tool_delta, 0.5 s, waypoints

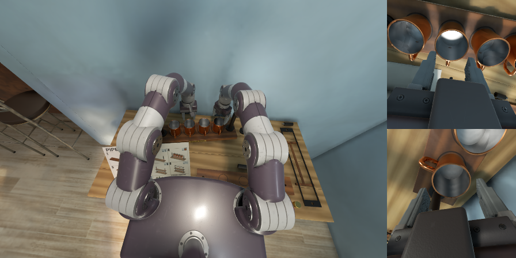R 171 727 554, -1 100 0, -66 0 75, 84. L -28 696 536, 0 100 0, 100 0 8, 52. Base. Camera 890, 0 84 54, 100 0 0

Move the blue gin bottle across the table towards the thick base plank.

R500501421 L500500421 B500500500
